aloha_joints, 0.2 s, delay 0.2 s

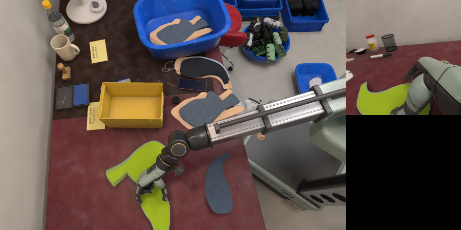R joints -51 81 147 147 47 -41 -2, 458 719 47, -48 51 -72, 73 69 0, 47, tips 15 4 125, 15 89 125, 7 43 74, -10 40 66. Torso joints 528. Camera 370 682 911, 24 -28 -93, -80 -60 -2
[-0.887, 1.406, 0.147, 0.147, 0.812, -0.717, -0.040, 0.49, 0.015, 0.004, 0.125, 0.015, 0.089, 0.125, 0.007, 0.043, 0.074, -0.010, 0.040, 0.066, 0.528]

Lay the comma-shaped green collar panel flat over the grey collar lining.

[-0.901, 1.362, 0.152, 0.152, 0.857, -0.679, -0.094, 0.49, 0.015, 0.004, 0.125, 0.015, 0.089, 0.125, 0.007, 0.043, 0.074, -0.010, 0.040, 0.065, 0.528]
